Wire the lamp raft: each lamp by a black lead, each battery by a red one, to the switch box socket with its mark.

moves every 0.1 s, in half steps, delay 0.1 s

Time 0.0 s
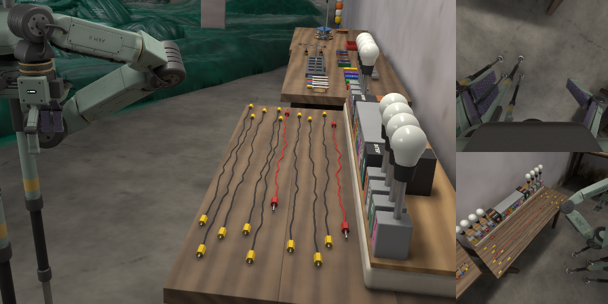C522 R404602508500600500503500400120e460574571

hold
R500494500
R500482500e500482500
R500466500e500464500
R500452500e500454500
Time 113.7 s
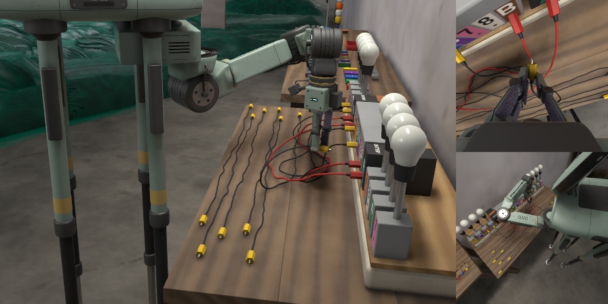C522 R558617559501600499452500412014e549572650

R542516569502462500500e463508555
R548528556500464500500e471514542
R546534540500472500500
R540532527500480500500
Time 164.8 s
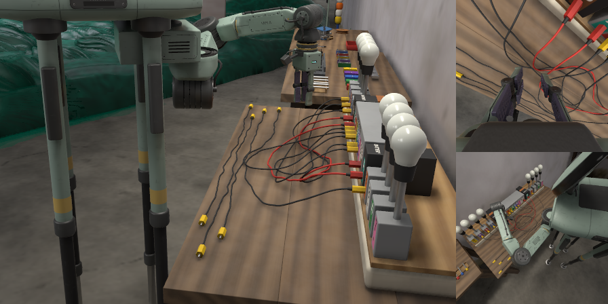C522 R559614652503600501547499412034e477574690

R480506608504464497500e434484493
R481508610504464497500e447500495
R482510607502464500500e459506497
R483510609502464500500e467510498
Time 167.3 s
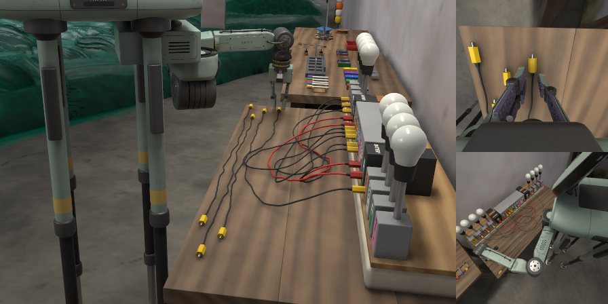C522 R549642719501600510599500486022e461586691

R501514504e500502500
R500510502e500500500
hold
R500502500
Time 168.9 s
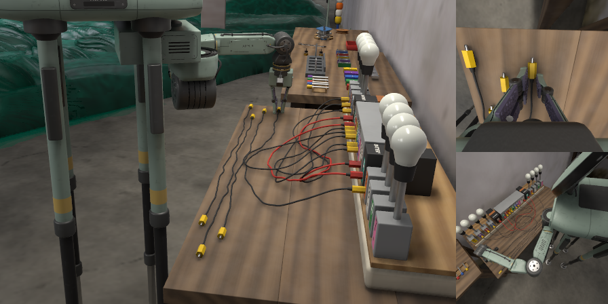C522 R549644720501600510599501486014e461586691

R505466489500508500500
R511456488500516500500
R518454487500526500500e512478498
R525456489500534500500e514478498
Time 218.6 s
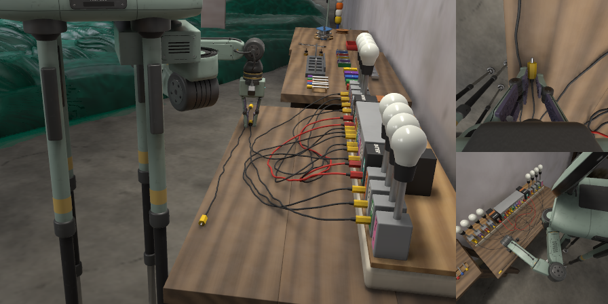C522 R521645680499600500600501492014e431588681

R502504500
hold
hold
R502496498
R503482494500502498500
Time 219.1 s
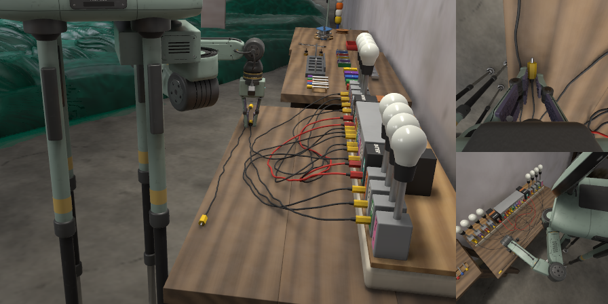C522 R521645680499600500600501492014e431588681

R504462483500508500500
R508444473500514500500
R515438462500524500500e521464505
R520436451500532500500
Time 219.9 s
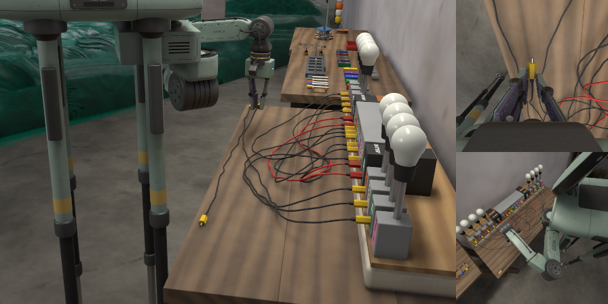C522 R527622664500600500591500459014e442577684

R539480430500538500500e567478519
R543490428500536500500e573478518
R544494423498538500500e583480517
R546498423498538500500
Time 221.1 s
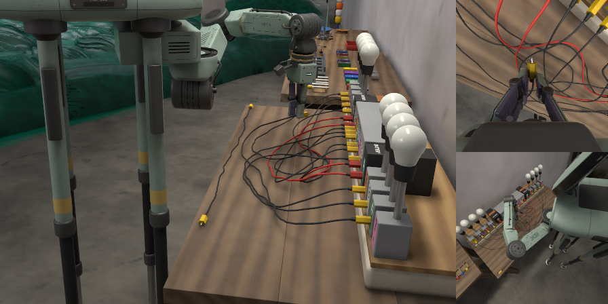C522 R555617616500600500531500405014e500566684

R545500429500538500500e590492464
R547506431500538498500e583496460
R548518435498536498500e579506461
R549528443498534498500
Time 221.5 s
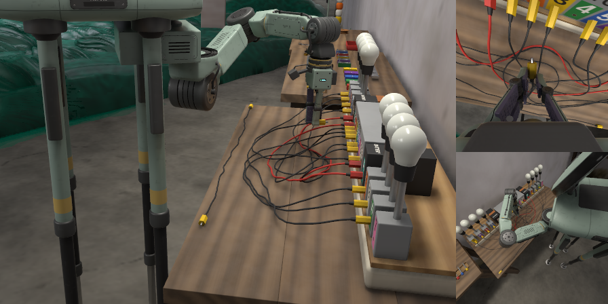C522 R565618601500600501504501400014e519565676

R545532458500528498500
R536530471500518498500
R524522485500510500500
R511512494
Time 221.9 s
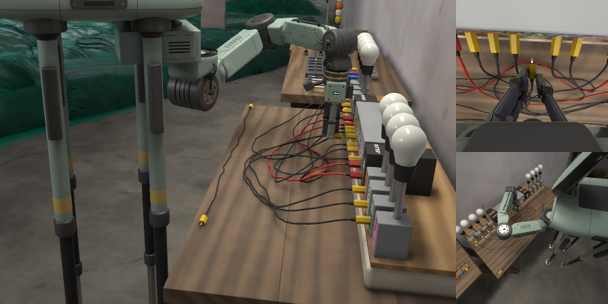C522 R574624592500600500486500401014e530569671

R504504499
R502502500
hold
hold
hold
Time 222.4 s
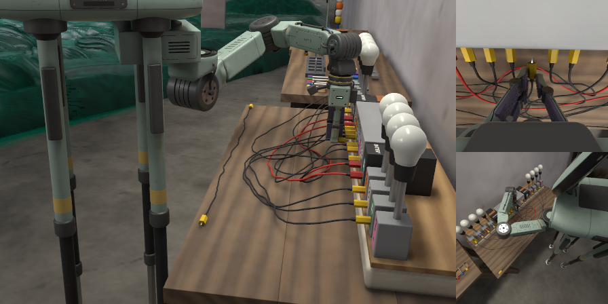C522 R575625592500600501485500401014e530570670

R508500499
R518500498
R522500497498502500500
R520500499
R518500500500500498500
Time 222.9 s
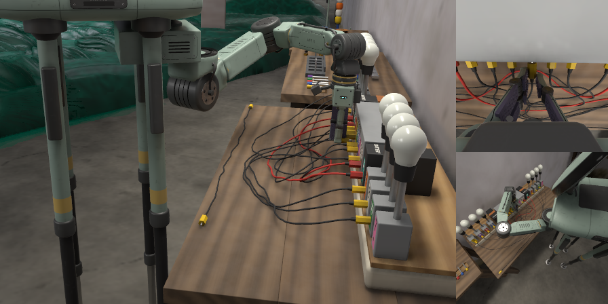C522 R578625592499600500484500401014e532571669

R518500498
R518500496
R520498495e507494491
R526500497
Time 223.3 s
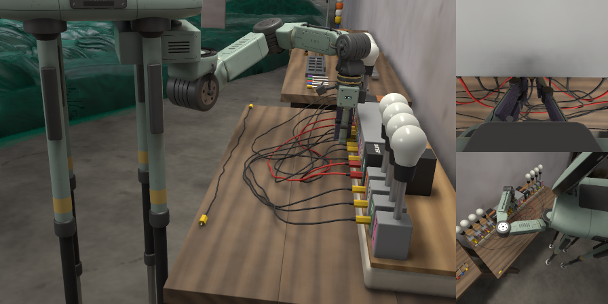C522 R581625592499600500484500401014e534570668

R526502497
R522502497
R518502498
hold
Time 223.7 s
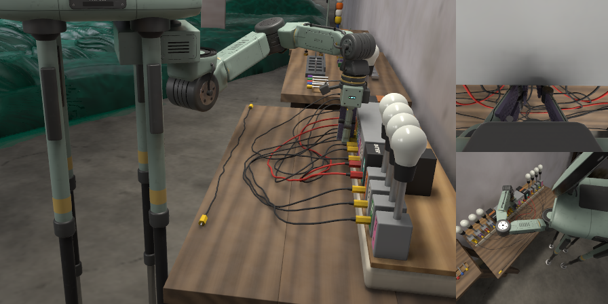C522 R582625591498600500484500401014e535570667

hold
R506502499
R498502500
R496502501
hold
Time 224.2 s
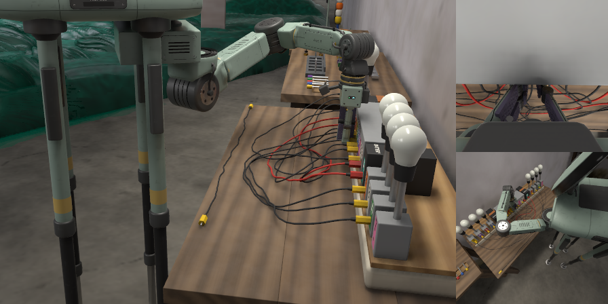C522 R582625591500600500484500401014e534570668

R498500500
hold
R498500500500502500510
R498500500500500500507
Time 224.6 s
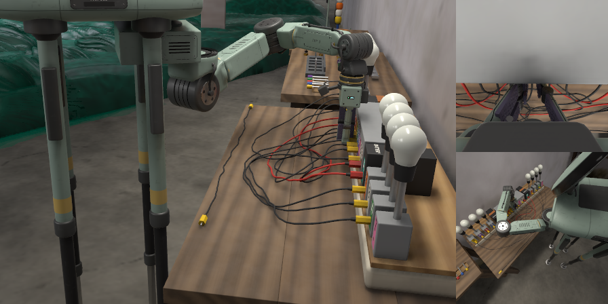C522 R582625591500600500484500401016e534570668

R498500500500500500500
hold
hold
hold
R500488500
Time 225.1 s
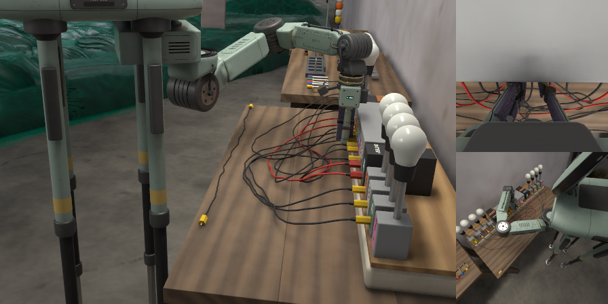C522 R582625591500600500484500401021e534570668

R498474500
R490456497500502500500
R477448493500506500500e489470495
R455454480500512500500e488472498
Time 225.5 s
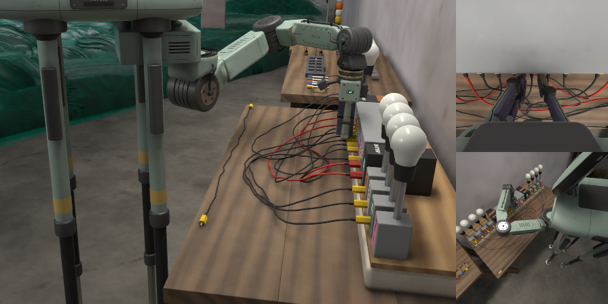C522 R580618591500600500483500402021e532566667

R433468469500520500513e490482499
R418480461500526500500e494488499
R409490454500530500500e501490494
R410498444500534498500e514494484
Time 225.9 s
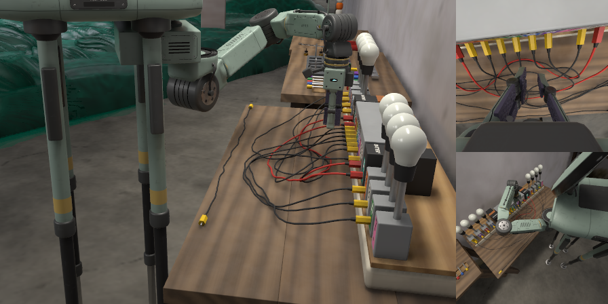C522 R566612584501600500468500405021e531563667

R415504437498536498500e525494474
R418508430498536500500e533490463
R420510430498536500500e554512450
R420510430498538500500e567526440
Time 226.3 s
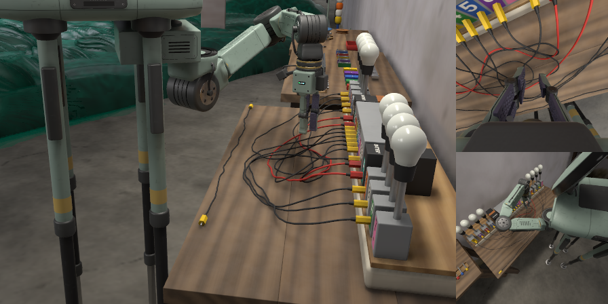C522 R548613571503600499445501417033e538562659

R420510430498538500500e561514431
R422510430498536500500e550492423
R420510430498536500500e556504410
R422510430496536501500e559516399
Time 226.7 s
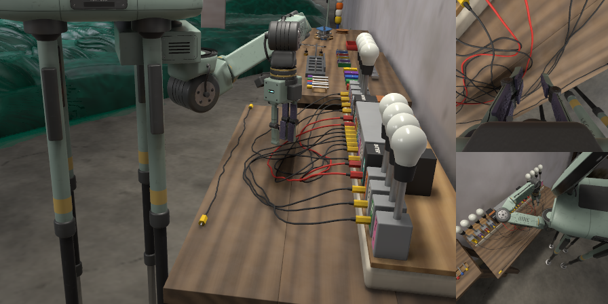C522 R530615556503600497424501435034e551563642

R422510430496536501500e546506393
R420510428498538500500e535492386
R422510432498536500500e533512374
R424512432496536501500e527518373
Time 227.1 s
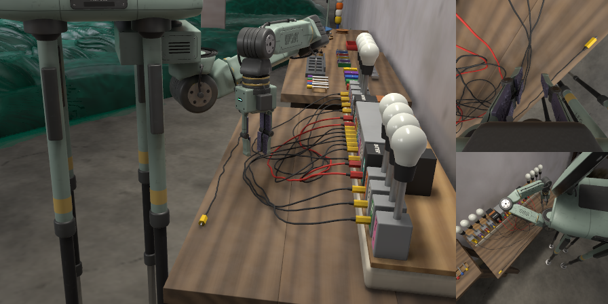C522 R513617541503600496409501458034e559564617

R424518432496536501500
R431530439496536501500
R436546442496538501500
R447562451496536501500
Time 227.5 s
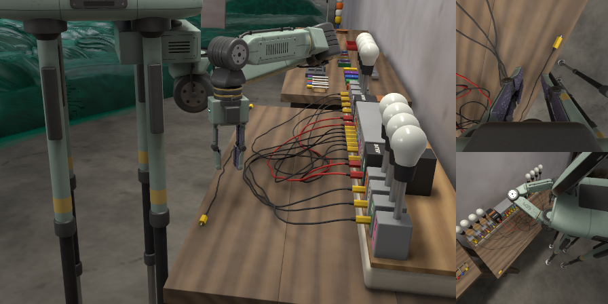C522 R498622527501600493401500484034e561566592

R458566459496534501500
R471558468496534501500
R485544478496528501500
R494530487498520500500
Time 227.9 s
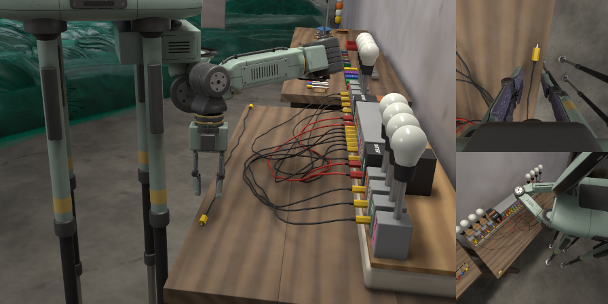C522 R489635519499600491400500509034e560572580

R499516492498514500500
R499508496
hold
hold
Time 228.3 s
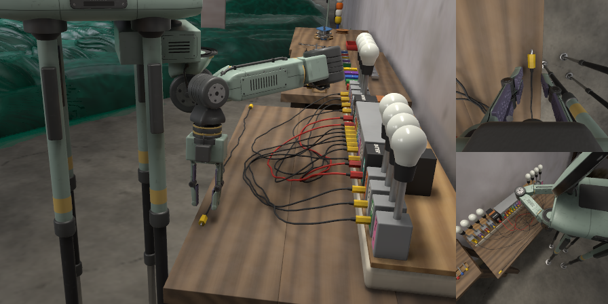C522 R489638517498600490402500518034e561574579

hold
R499506496500500500488e498496498
R499514490
R498524486
R498530486
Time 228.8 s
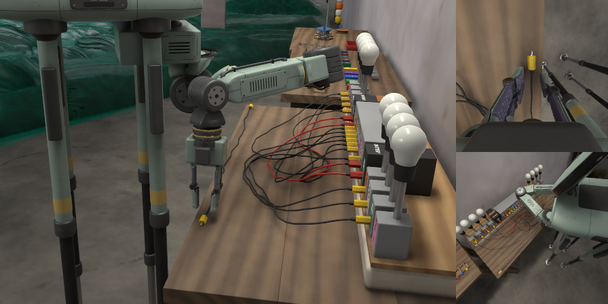C522 R489640516499600490402500518023e560575578

R497526492
R497516496
R500506498
hold
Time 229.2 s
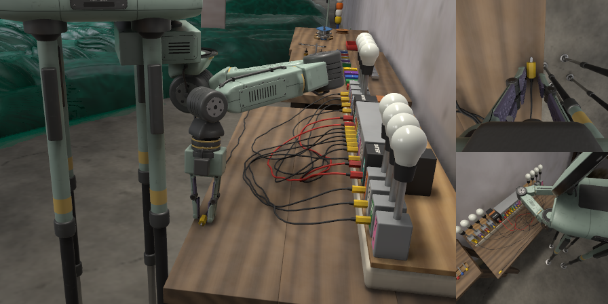C522 R488645514499600490402500518022e560577576

R500502500500500500478
hold
hold
hold
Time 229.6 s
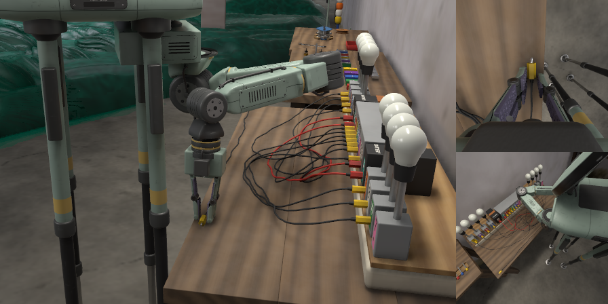C522 R488645514499600490402500518015e560577576

R500500500
hold
hold
hold
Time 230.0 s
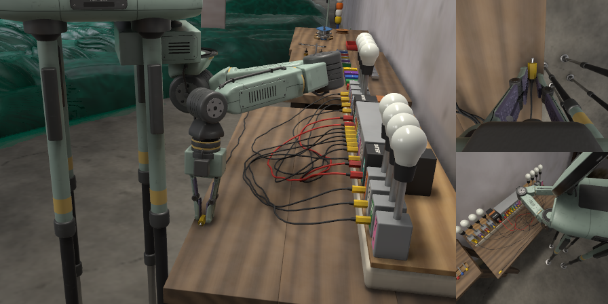C522 R488645514499600490402500518014e560577576

hold
hold
R501490504
R503478506500498500500
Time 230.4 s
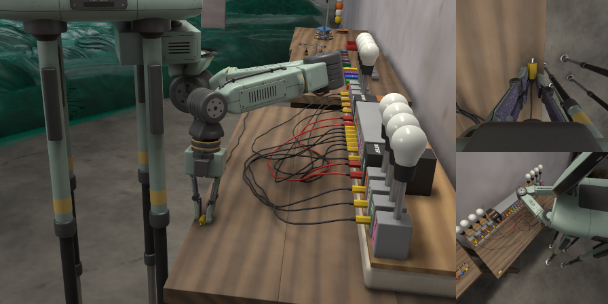C522 R488644514498600490402500518014e560577576

R509462505500492500500
R514450500500486500500e499470520
R525440493500478500500e495464521
R532436484500470500500e494466519
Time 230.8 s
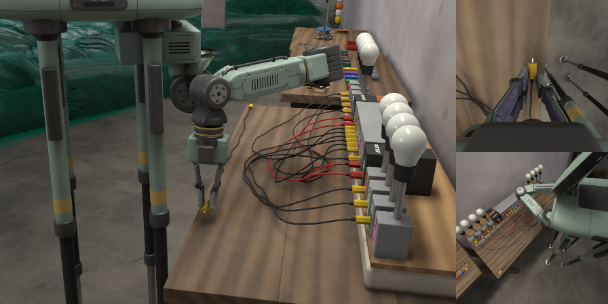C522 R491634515499599490400500508014e560571580

R536436479500464500500e494468517
R537442479500464500500e497486508
R541450472500464500500e502504500
R544464466500464500500e499502494
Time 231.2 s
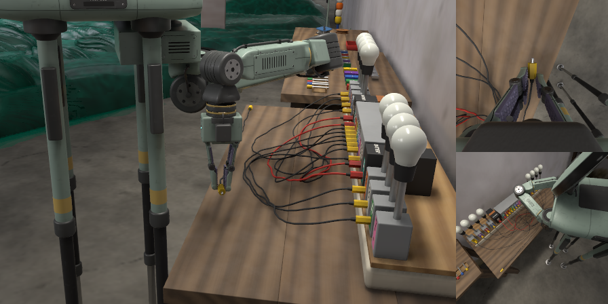C522 R499622510501599490402500482014e559568582

R549478457500462500500
R552488451500462498500
R554494448500464498500
R554496448498464498500
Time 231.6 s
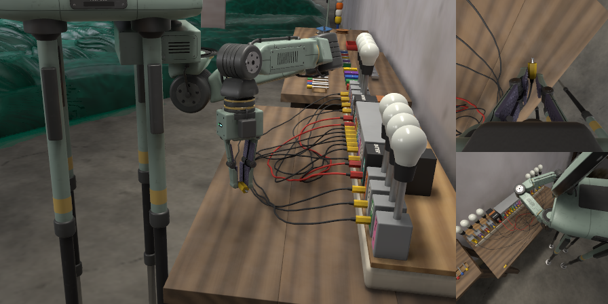C522 R510618500504600492410500456014e558567579

R553496446498464498500
R551498447498464498500e489490477
R553498446498464498500e487488476
R555496446498464498500e486492474
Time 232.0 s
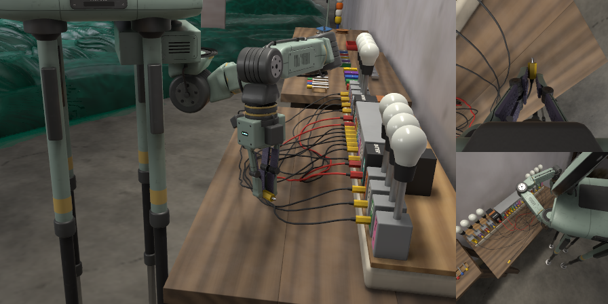C522 R522618488507599492426500433014e556565574

R552496449500466500500e488498469
R553496446500464500500e485498466
R553496446498464498500
R554498448498464498500
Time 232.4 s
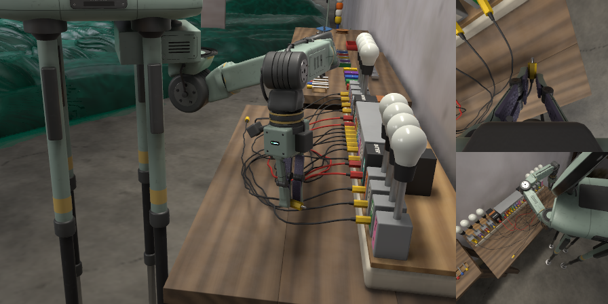C522 R533617477508599495446500416014e553565567

R552502451498464498500
R552510455500464498500
R553522459500464498500
R551530463500466498500
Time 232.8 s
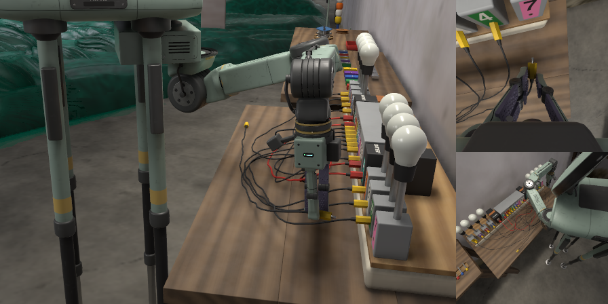C522 R545619467510599497471500404014e549568558

R545532472498474498500e491516475
R536528481498482498500e494510483
R523520489498490498500
R511512494
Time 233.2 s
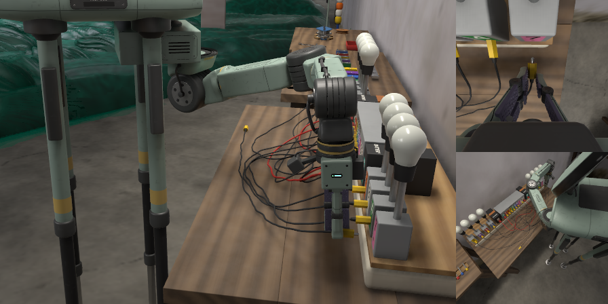C522 R553625463511599498485500401014e548571554

R504506499500500500500
R502500500
hold
R500500500
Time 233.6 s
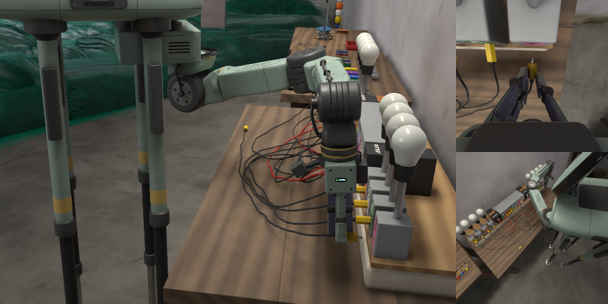C522 R553625462511599498485500401014e548571554

hold
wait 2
R508500499
R516500498500498500500
R520500497
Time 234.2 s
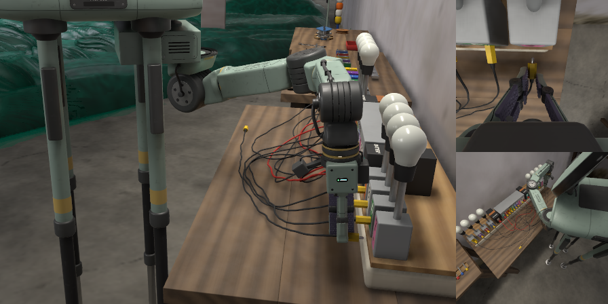C522 R555625462511599498486500401014e548572553

R518500496
R518500496
R518500498
R520500499
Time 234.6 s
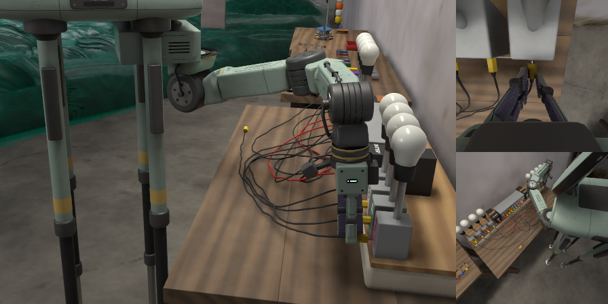C522 R559625461511599498486500401014e547573552

R522500501
R529502502
R533502502
R531502502
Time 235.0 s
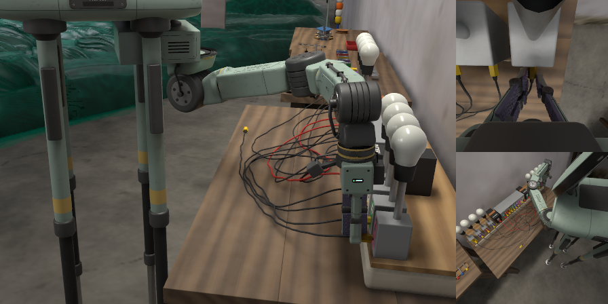C522 R561625461509600498485500401014e547574552

hold
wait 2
R510502503
R498502500
R496502501
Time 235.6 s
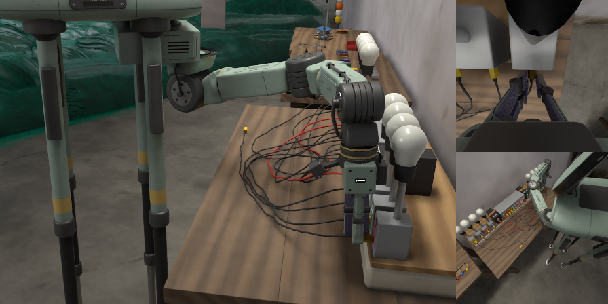C522 R561625461510599498486500401014e547574552

hold
hold
R498502502500500500510
R498502502500500500507
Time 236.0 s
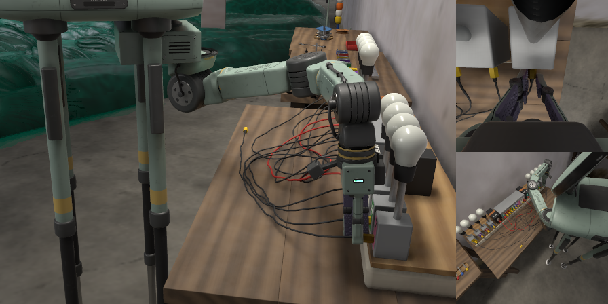C522 R561625461511599498486500401014e547574552

hold
hold
hold
hold
R500486500e494484497
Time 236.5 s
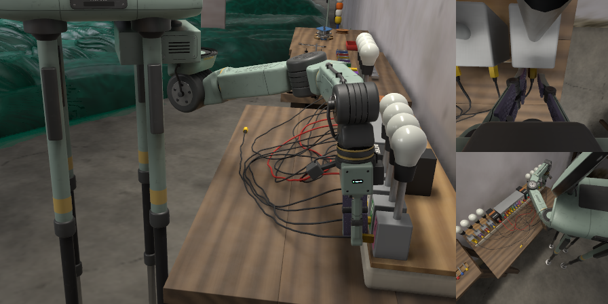C522 R560625461511599498486500401021e548574552

R498472500e492480497
R489454508500498500500e494476503
R478446517500496500500e500474512
R461452538500490500500e509466533
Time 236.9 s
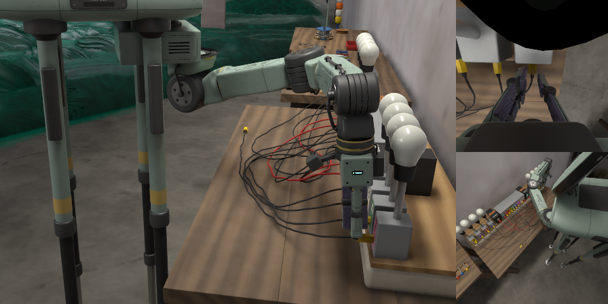C522 R559618462511599498487500401021e546569554

R443466556500486502513e517464550
R439480573500482502500e525470563
R441488585500480502500e528474573
R459496598503478504500e537498580
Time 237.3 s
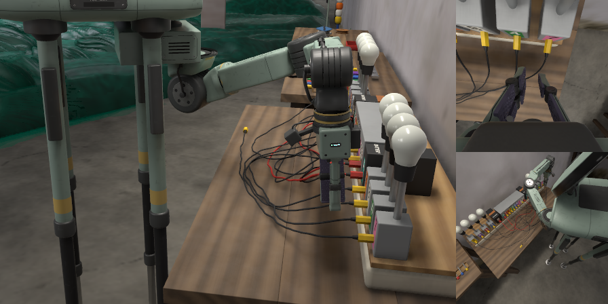C522 R547612475511599499498499400030e551561567

R478502604503478504500e538508586
R491506612501476504500e533504596
R493504614501476504500e524494604
R496504616503476504500e516494605
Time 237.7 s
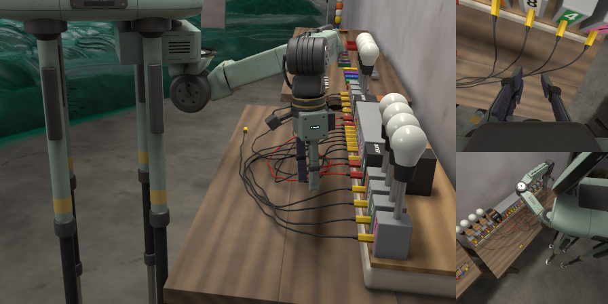C522 R542612498510599500514499401034e558562588

R495506612503476504500e508494604
R497506611501476504500e502496605
R495506614501476504500e497500609
R496506616503476504500e489502611
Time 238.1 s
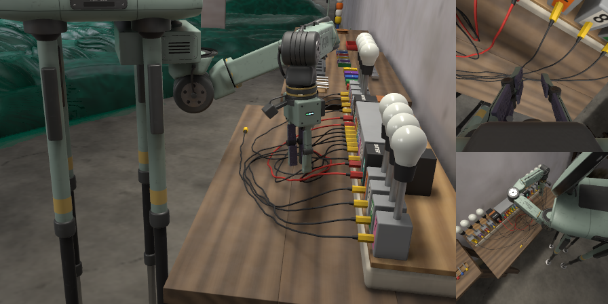C522 R542613522508600502531499405034e559561611

R495506612502476502500
R495504612500476502500
R496504616500476502500
R495506614501476504500
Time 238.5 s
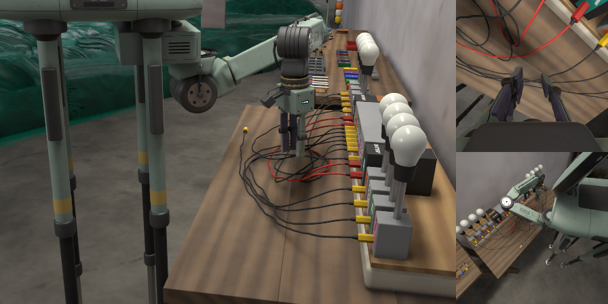C522 R540614546507600502547499412034e553563635

R495506612501476504500
R495506614501474504500e429512619
R496506616500474502500e415512617
R495504614500476502500e412528607
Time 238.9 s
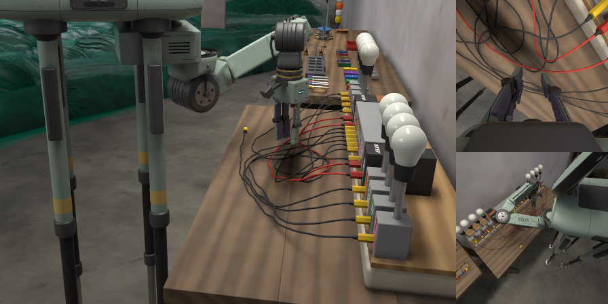C522 R539615570505600503563499422034e539567661

R497504611500478502500e405536600
R497504611500476502500e385524592
R495506614500476502500e360506586
R493504612500476502500e346494569
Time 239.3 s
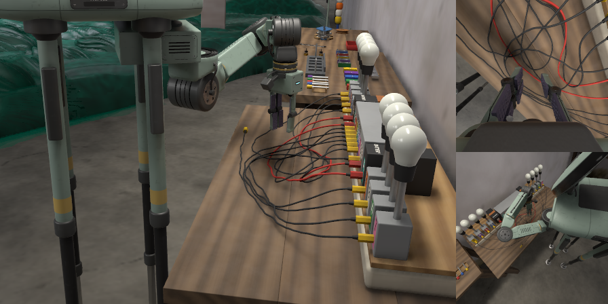C522 R538616594503600503575499434034e514573681

R493504612500476502500e348502553
R487504611500476502500e348506537
R478504608500478502500e348506523
R466504604500478500500e339498504
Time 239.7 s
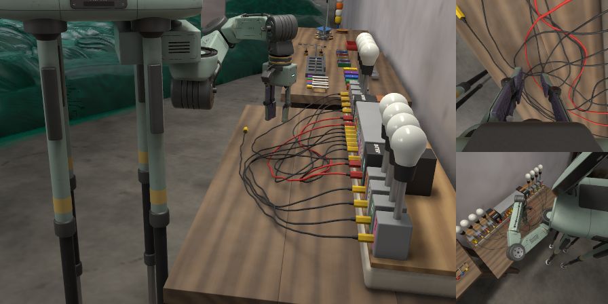C522 R536617618502600502585500448034e481574690

R457506603500478500500e341506491
R447506598500478500500e343506475
R445510588500478502500e355496461
R449526584500478502500e373500455
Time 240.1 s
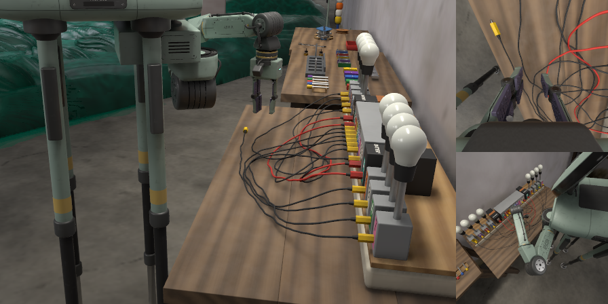C522 R526619639501600501593499463034e447575686

R460544578500478502500e409524466
R472560564500478500500e434540477
R481568551500478500500
R484560532500480500500
